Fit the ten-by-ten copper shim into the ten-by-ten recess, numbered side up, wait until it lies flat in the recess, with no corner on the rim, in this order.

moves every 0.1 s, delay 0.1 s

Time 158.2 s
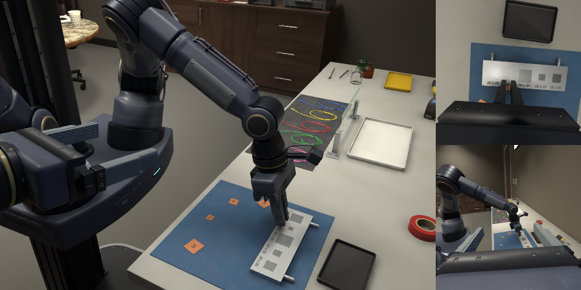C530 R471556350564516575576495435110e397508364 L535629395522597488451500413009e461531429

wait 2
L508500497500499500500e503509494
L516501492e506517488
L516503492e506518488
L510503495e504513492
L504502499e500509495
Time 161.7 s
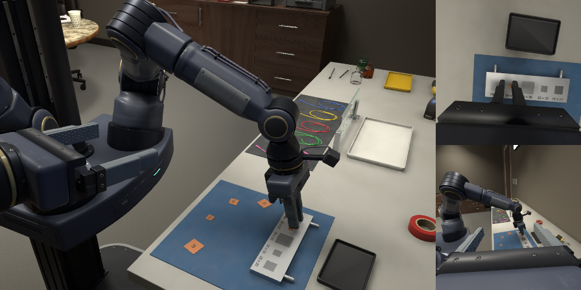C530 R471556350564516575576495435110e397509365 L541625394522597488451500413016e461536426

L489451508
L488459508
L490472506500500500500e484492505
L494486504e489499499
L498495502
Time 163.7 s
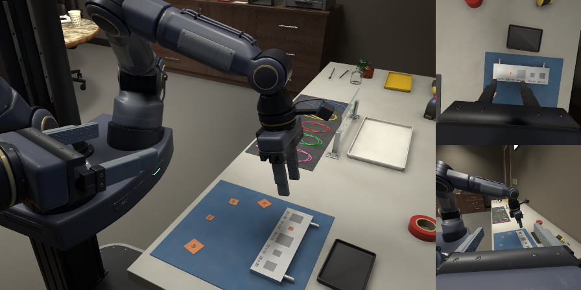C530 R471556350564516575576495435110e397508364 L536608397522597488451500413050e453528430

done
